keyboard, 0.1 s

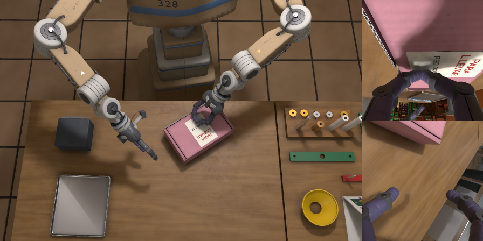R -111 1168 256, 50 74 -44, 55 -67 -50, 69, tips 0 -43 146, 0 43 147. L 63 1215 393, -48 82 -32, 55 0 -83, 0, tips 0 3 143, 0 -6 145. Base. Camera 2103, 0 95 31, 100 0 0

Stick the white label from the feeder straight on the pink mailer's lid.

R> x1 L> d5 r9 w5 index 0 1 0
